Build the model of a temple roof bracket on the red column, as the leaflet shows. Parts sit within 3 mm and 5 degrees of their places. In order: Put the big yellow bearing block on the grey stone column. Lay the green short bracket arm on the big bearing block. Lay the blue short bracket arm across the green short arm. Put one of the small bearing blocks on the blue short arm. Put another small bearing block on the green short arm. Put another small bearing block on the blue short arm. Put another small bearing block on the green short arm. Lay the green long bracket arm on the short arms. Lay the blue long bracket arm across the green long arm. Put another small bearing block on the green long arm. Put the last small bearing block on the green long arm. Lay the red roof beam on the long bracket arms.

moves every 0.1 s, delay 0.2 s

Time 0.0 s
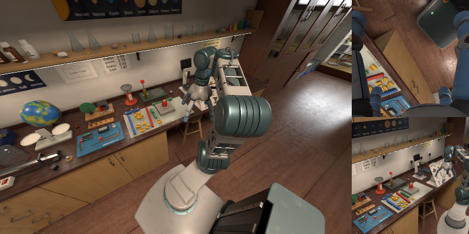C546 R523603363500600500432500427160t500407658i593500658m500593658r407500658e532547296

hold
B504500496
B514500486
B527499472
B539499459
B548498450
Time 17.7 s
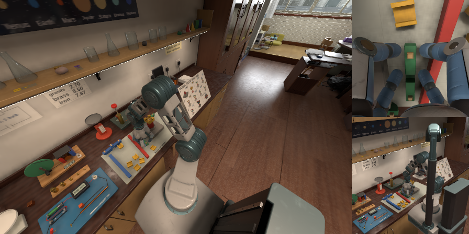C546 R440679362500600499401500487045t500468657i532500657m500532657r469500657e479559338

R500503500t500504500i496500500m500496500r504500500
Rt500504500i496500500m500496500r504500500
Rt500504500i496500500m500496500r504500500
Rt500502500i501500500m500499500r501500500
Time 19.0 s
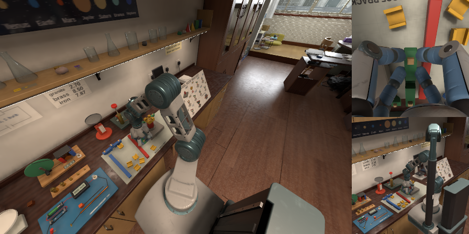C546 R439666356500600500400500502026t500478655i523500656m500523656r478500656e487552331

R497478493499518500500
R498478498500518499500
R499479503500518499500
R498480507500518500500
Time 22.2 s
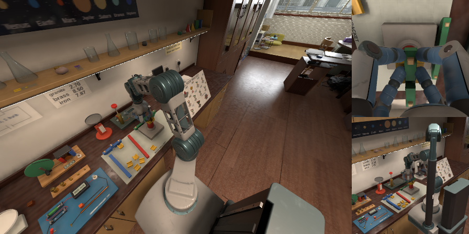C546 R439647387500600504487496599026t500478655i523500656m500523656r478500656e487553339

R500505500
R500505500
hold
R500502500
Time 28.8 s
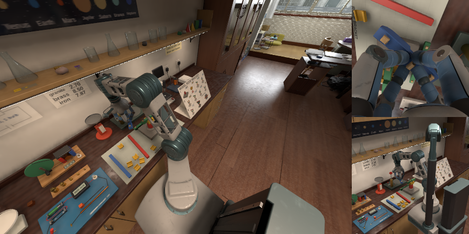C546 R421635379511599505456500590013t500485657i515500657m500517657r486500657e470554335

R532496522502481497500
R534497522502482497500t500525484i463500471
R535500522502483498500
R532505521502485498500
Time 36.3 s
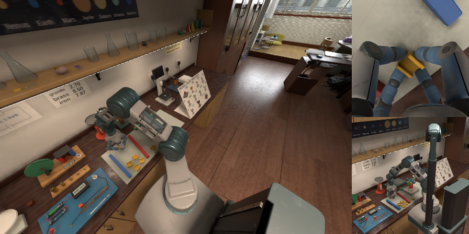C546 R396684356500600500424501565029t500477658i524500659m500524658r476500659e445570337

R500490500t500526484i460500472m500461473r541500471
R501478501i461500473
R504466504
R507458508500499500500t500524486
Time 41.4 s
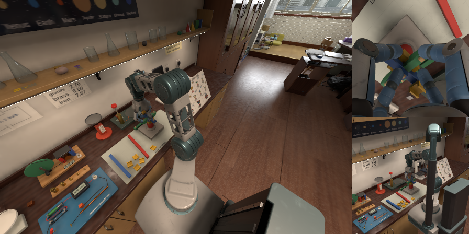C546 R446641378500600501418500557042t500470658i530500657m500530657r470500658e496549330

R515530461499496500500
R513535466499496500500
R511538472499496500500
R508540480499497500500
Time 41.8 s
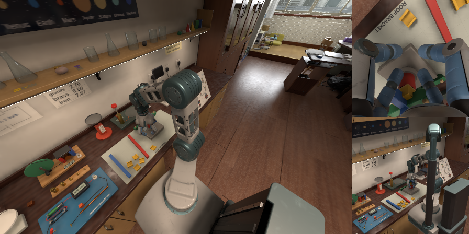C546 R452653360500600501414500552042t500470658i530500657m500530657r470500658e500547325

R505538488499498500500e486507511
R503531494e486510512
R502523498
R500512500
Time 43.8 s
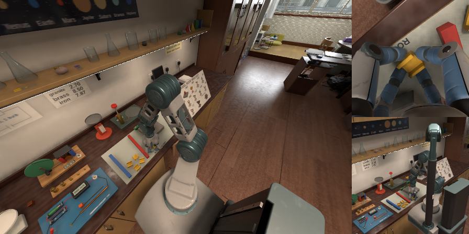C546 R456684353500600500412500548029t500476658i525500658m500525658r477500658e485555335

R499481501i462500473
R498471502500502500500i462500474
R497463505500503500500
R495459509500503500500t500524486
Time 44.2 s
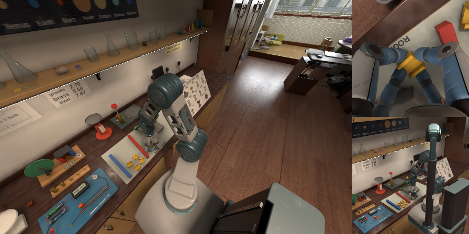C546 R455679353500600500413500548025t500479656i523500657m500523657r479500657e490552332

R493457514500503500500
R489458519500504500500
R487460523500504500500
R485464527500504499500
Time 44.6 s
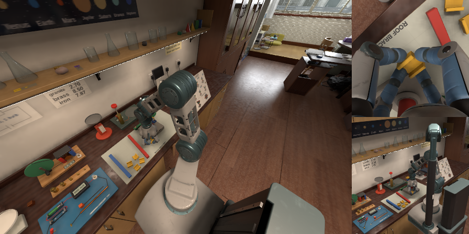C546 R453661358499600500415499553025t500479656i523500657m500523657r479500657e499548327

R483468531500504499500
R481472534500504500500
R480477536501504500500
R480484536501504500500
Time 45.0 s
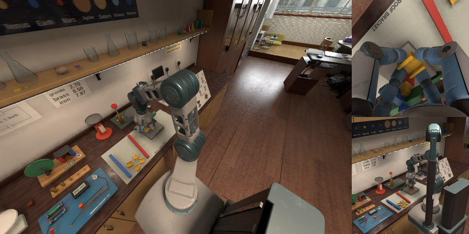C546 R446645370500600500418500558025t500479656i523500657m500523657r479500657e496549330

R482491532
R488502522500501500500
R494510511
R498509504501501500500e498505505
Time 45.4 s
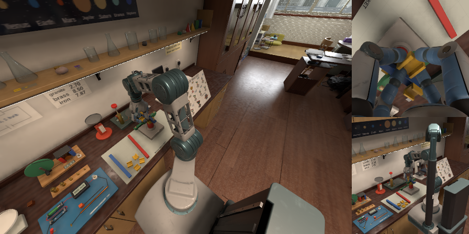C546 R439639384500600500421500561025t500479656i523500657m500523657r479500657e488552337

hold
hold
hold
hold
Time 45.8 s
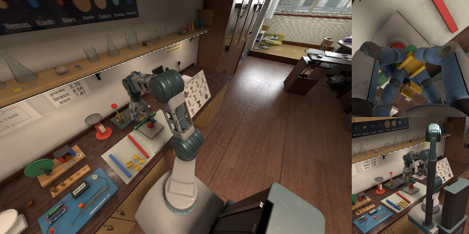C546 R438642386500600501422500562025t500479656i523500657m500523657r479500657e487553338

hold
R499501499
R499503499501499501500
R500504499
R501504500
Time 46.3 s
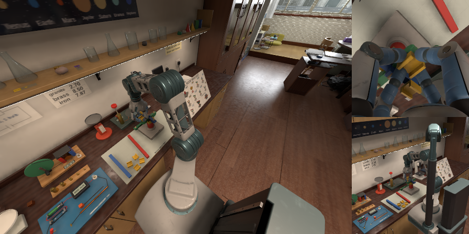C546 R438642385500600501421499562025t500479656i523500657m500523657r479500657e488553338

R500504500
R500504500
R500504500
R500504500
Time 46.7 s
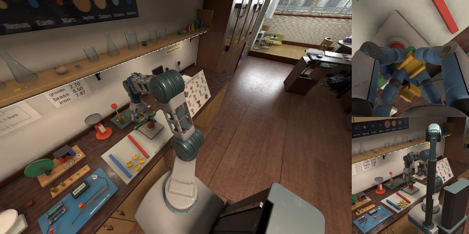C546 R438644385499600502421498561025t500479656i523500657m500523657r479500657e488553338

R500504500
R500502500
hold
hold
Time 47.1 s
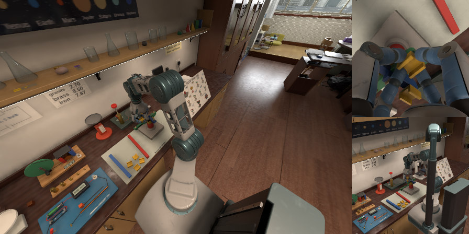C546 R438646385499600502421498561025t500479656i523500657m500523657r479500657e487553339

hold
Rt500512494i479500489m500479489r521500489
R500499500t500499500i501500500m500499500r501500500
R499499500t500498500i502500500m500502500r498500500
Rt500497500i503500500m500504500r496500500
R500499500
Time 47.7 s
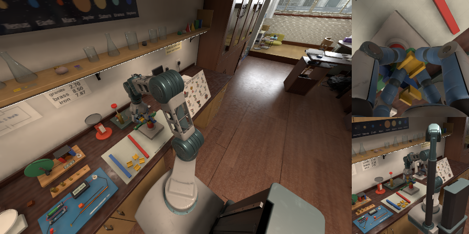C546 R438646385499600502421498561028t500477657i524500657m500524658r477500658e487553339

R500496500
R500488500t500499500i501500500r498500500
R499480499t500498501
R498472494500498500500i501500500
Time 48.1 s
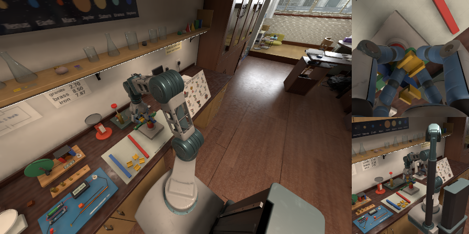C546 R438644385499600502421498561034t500475657i526500657m500527657r474500658e488553338

R495471487500495500500t500504501i496500500m500495500r505500500
R490488474500490500500
R486509464499485499500t500504500i495500500
R485522463499483499500t500506497i492500497m500492497r509500496
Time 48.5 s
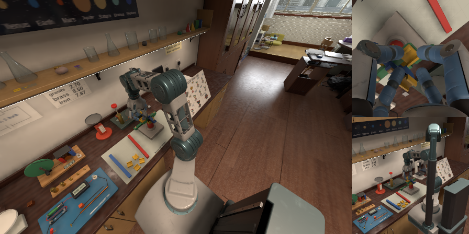C546 R436633381498600502418497557031t500475658i525500657m500525657r475500658e490550333

R487527468499482500500t500501500i499500500m500499500r501500500
R490530473499482500500
R491533476500482500500t500498501
R492537480500482500500
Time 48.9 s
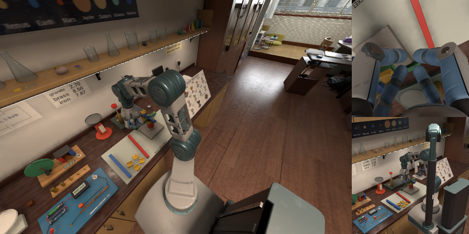C546 R430643366499600501406499534022t500480657i520500656m500520656r481500657e486550331

R494541484499482499500r499500500
R496542489499484500500
R498541494500488500500
R500533497500493500500e486513507
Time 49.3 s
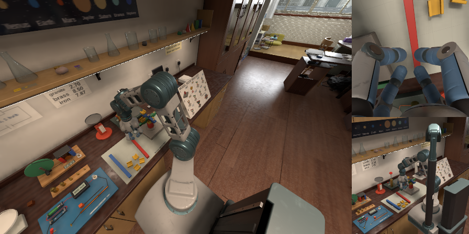C546 R427660358500600500400500508024t500478657i522500657m500522657r479500658e478553333

R500524499
R501512500
R500503501
hold
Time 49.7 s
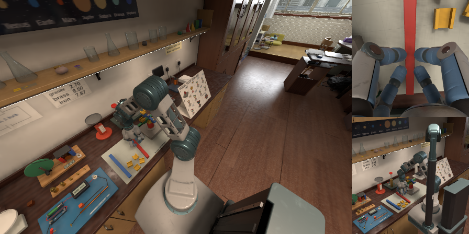C546 R426673357500600500400500499024t500478657i522500657m500522657r478500658e473558335

hold
R500500500
hold
R500503500
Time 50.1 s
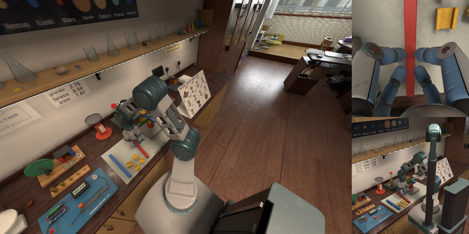C546 R426673357500600500400500499024t500478657i522500657m500522657r478500658e473558335

R500507500
R500511500
R500513500
R500511500
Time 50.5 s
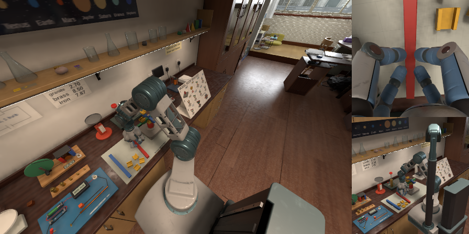C546 R426676357500600500400500499024t500478657i522500657m500522657r478500658e471559336

R500507500
R502504501
R504502503
R505500506
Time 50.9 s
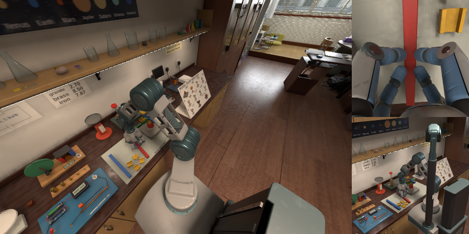C546 R427679357500600500400500499024t500478657i522500657m500522657r478500658e470560337

R506500507
R505500505
R503500502
R501497501
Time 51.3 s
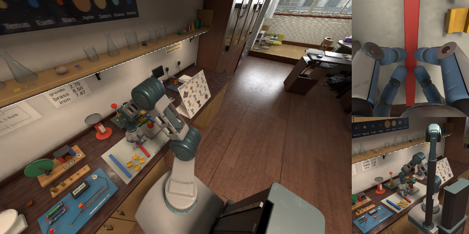C546 R429680360500600500400500499025t500478657i522500657m500522657r478500658e471560338

R500492501
R500490500
hold
hold
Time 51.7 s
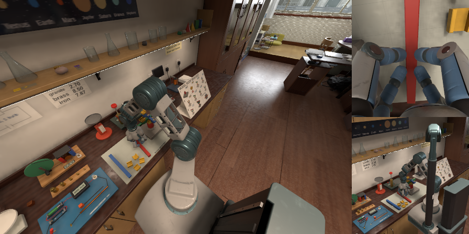C546 R429677360500600500400500499025t500478657i522500657m500522657r478500658e473559337

hold
hold
R499493493500498500500t500488500i512500500m500512500r488500500
R499487485500497500500t500486500i514500500m500514500r486500500
R498487473500494500500i511500500m500511500
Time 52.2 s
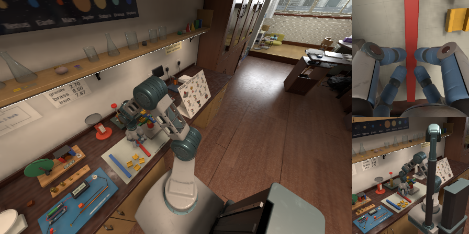C546 R429676360500600500400500499026t500478657i522500657m500522657r478500658e473558336

R498490463500492500500
R497495459500491500500
R498499461500492500500
R498505471500495500500
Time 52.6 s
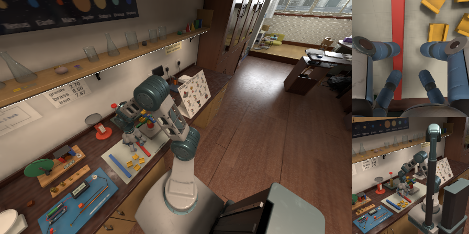C546 R428671347500600500401500489051t500465657i535500657m500535657r465500658e476554329

R499509483500497500500
R499508492
hold
hold
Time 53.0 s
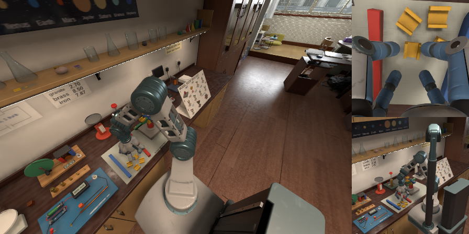C546 R427674336500600501402500482052t500464657i535500657m500535657r464500658e474554326

hold
R501508501
R501517500
R500521500
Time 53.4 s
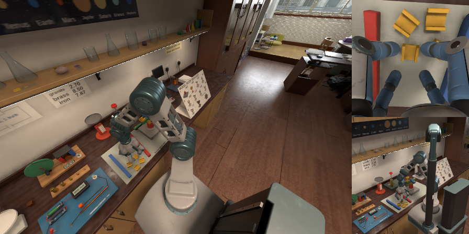C546 R427675336500600500402500482052t500464657i535500657m500535657r464500658e472554326

R500519500t500505500i495500500m500495500r505500500
R500513500500500500500
R500507500t500505500i495500500m500495500r505500500
R500503500t500505500i495500500m500495500r505500500
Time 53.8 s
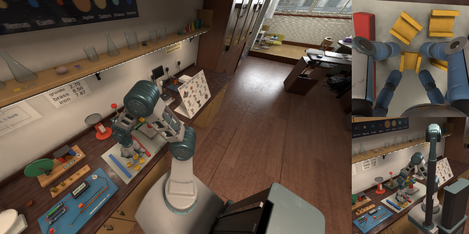C546 R428683336500600500402500482045t500468657i532500657m500532658r468500658e467558327

Rt500505500i495500500m500495500r505500500
Rt500505500i495500500m500495500r505500500
Rt500505500i495500500m500495500r505500500
Rt500505500i495500500m500495500r505500500
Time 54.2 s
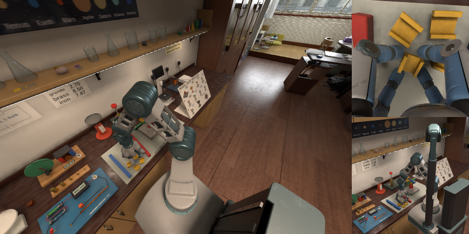C546 R428684336500600500402500482034t500474657i526500657m500526658r473500658e466558327

Rt500501500i495500500m500499500r505500500
Rt500505497i492500496m500491496r509500496
Rt500516492i477500487m500475487r524500487
R500498500t500525486i464500476m500463476r536500476
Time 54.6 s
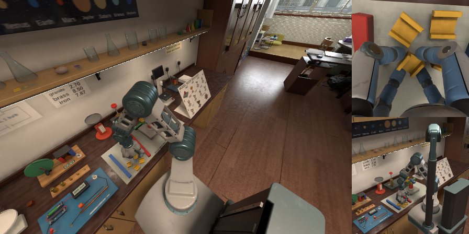C546 R428684336500600500402500482029t500476658i524500658m500525658r476500658e466558327

R500489500t500526485i462500474m500461474r538500474
R500479500
R501467502500497500500t500524486
R503458506500494500500
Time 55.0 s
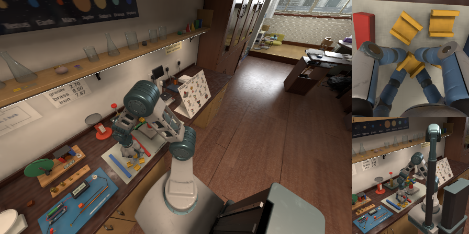C546 R428679336500600500402500482026t500478656i522500657m500523657r478500657e470556327

R507454513500492500500
R511454520500490500500
R515457528500489499500
R518461533500488499500
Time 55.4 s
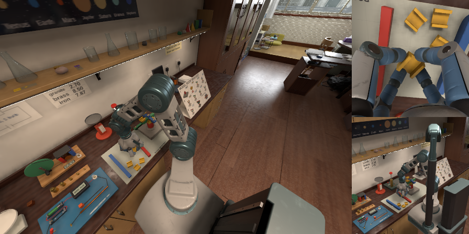C546 R430660341499600500404499471025t500478656i522500657m500523657r478500657e485550325

R521467538500487499500
R522471541500487500500
R523476543500487500500
R525480545500488499500
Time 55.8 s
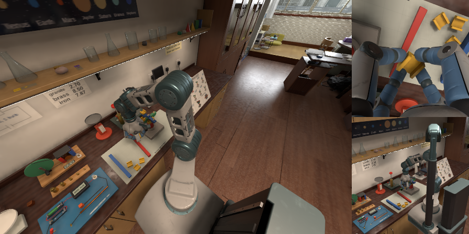C546 R439645356499600500412499453025t500478656i522500657m500523657r478500657e496548325

R525484546500489499500
R525488546500489500500e508505515
R524494543501491500500
R522500537501493500500
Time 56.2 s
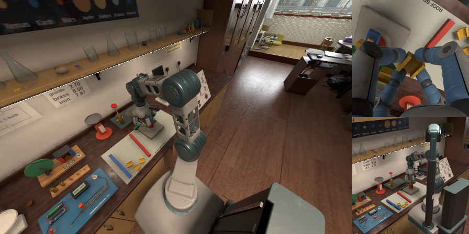C546 R450638376499600499421499438025t500478656i522500657m500523657r478500657e501549330

R513509525501495500500
R506515512
R502511504
hold
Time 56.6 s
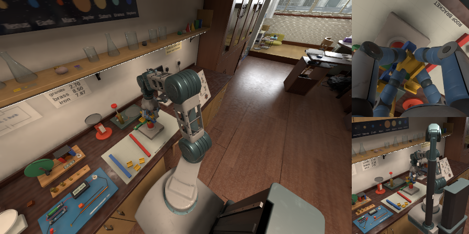C546 R456641387499600500426499432025t500478656i522500657m500523657r478500657e500551335

R500500499500500500500
hold
R500500500
hold
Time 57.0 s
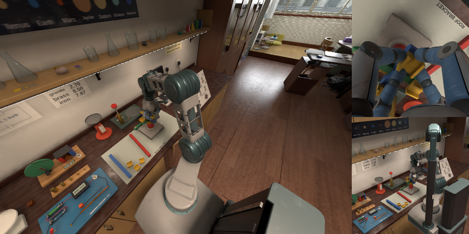C546 R457642387499600500426499432025t500478656i522500657m500523657r478500657e500551336

R500502500500499500500
R501503499500497501500
R501504499
R501504500
R500504500499500500500
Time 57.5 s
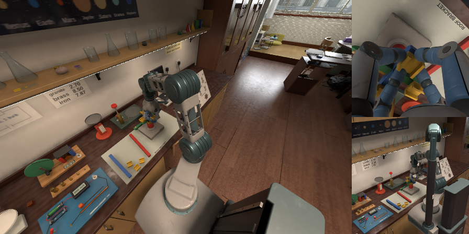C546 R457643387498600500428499431025t500478656i522500657m500523657r478500657e501551336

R500504500
R500504500
R500504500
hold
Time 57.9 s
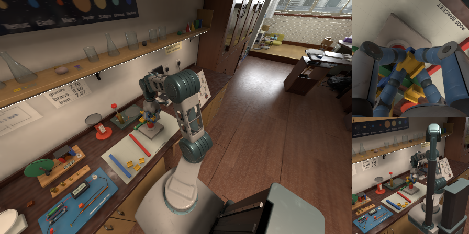C546 R457645387498600499428498431025t500478656i522500657m500523657r478500657e500552337

R500501500
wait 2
Rt500518491i471500483m500470482r530500482
R500499500t500506497i489500495m500489495r511500495
Rt500499500i501500500m500501500r499500500
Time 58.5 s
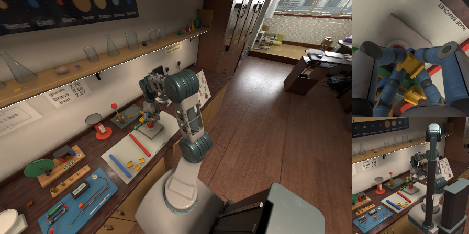C546 R457646387498600499428498431026t500478656i523500657m500523657r477500657e500552337

R500499500t500497500i503500500m500503500r497500500
R500498500t500497500i503500500m500503500r497500500
R500496500t500500499i500500499m500500499r500500499
R500488500t500497500i504500500m500504500r496500500
R499480498t500496501
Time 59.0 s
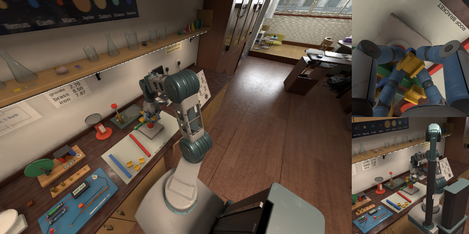C546 R457645387498600499428498431032t500475656i526500657m500526657r474500657e500552337

R496477487500502500500t500496501r496500500
R492480474500504500500t500497501i502500500m500502500
R488490460500506500500i502500500
R486502452500507499500
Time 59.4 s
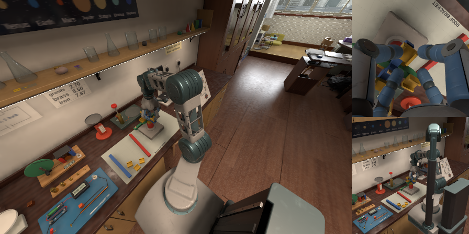C546 R455636382498600499426498433040t500471657i529500657m500530657r470500657e503549331

R486510449500509499500
R486514450499510499500
R486517451499510500500
R486521452499510500500
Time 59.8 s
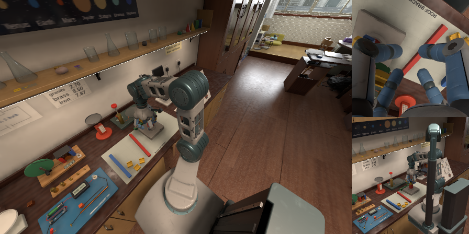C546 R449639361499600500418499443042t500470657i531500657m500530657r470500657e505547323

R487525454499510500500
R487530457500510499500
R489535461500510499500
R490540467499509500500
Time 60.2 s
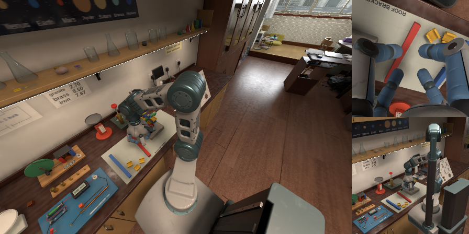C546 R443650341500600501410500456042t500470657i531500657m500530657r470500657e501547321

R493541476499508501500
R496540485499506500500e470508503
R499533493500504500500e474509503
R500524499e481507503
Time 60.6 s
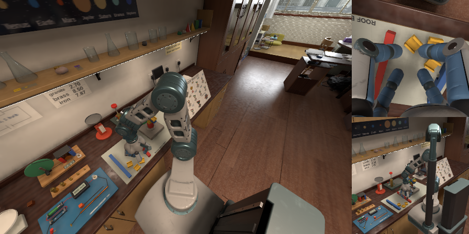C546 R440667330501600500406501467042t500470657i531500657m500530657r470500657e488549322

R500513501e491504502
hold
hold
hold
